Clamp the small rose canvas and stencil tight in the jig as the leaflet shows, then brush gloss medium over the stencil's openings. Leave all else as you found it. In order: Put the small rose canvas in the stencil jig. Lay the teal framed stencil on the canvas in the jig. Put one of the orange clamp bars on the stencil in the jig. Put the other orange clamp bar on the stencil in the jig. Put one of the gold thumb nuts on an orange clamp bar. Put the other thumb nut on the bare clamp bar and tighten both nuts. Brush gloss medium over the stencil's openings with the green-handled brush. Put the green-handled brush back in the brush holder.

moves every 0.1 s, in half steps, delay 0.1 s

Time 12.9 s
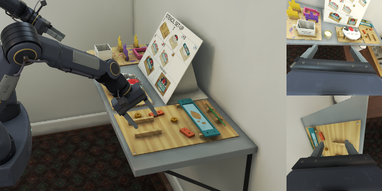C527 R503682556554584510418554483071e420594507 L408660704581558493509476403110e341582647

hold
hold
hold
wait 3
R497504502
hold
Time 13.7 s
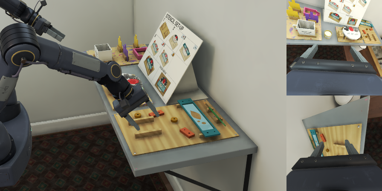C527 R503682556554584510418555483071e420594507 L408660704581558493509476403110e341582647

hold
R499500498
hold
B504501501
B514504504
B527509508
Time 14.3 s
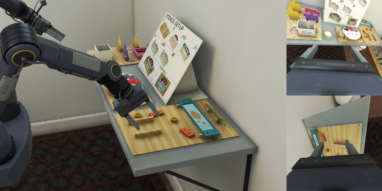C527 R505682557554583511418555483071e422594508 L408660705582557494509476403110e343582648

B540513512
B551517515
B556518517
B555518517
B551517515
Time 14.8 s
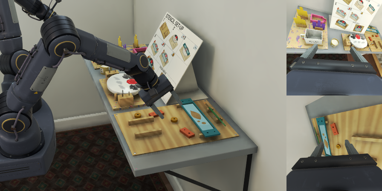C527 R530683580553584513419555478071e449594526 L426660723582558498515476404110e363582662

B544514513
B534511510
B519506506
hold
hold
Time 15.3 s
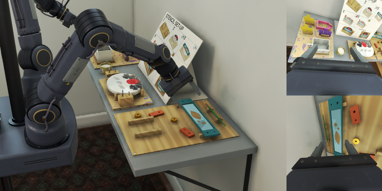C527 R543682594553584515420555476071e464594537 L434660733582558500518476405110e373582670

hold
hold
hold
hold
hold
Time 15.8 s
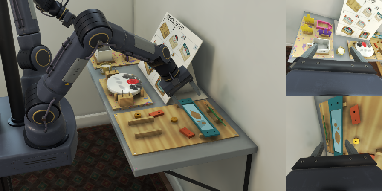C527 R543682593553584515420555476071e464594537 L434660732582558500518476405110e373582670

R512510509499500503500
R526518517498500508500
R526528517492500530500
R517532513486502552500
R507534512483500563500
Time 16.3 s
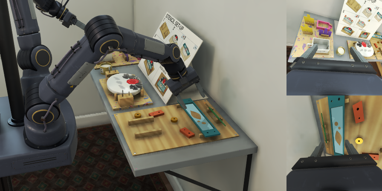C527 R548687597534594509410535474071e476603541 L434660732582558500518476405110e373582670

R502532512484498560500
R503530510488500544500
R504530507492500526500
R503516501496500509500
hold
